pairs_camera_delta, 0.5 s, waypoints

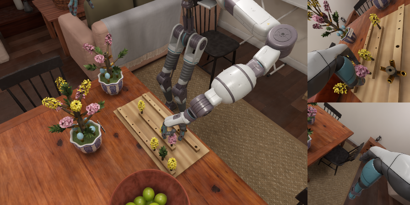R -488 -641 1549, 1 65 76, -75 51 -42, 119, tips 21 -14 152, 30 130 154, 6 130 155. L 95 176 1146, -2 83 56, 99 9 -10, 35, tips 22 -20 153, 22 -97 155, 9 -54 93. Base. Camera 1866, -1 -65 -76

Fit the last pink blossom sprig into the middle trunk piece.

R: position x=+0 y=+0 z=+1 rotation rx=+0.0 ry=+0.0 rz=+0.0 | L: position x=+0 y=+0 z=+1 rotation rx=+0.1 ry=+0.1 rz=-0.1 grip=-9 thumb thumb_x=+0 thumb_y=-6 thumb_z=+0 index index_x=+1 index_y=+7 index_z=+0 middle middle_x=+0 middle_y=+0 middle_z=+0 | base forward=+0 left=+0 turn_left=+0.0
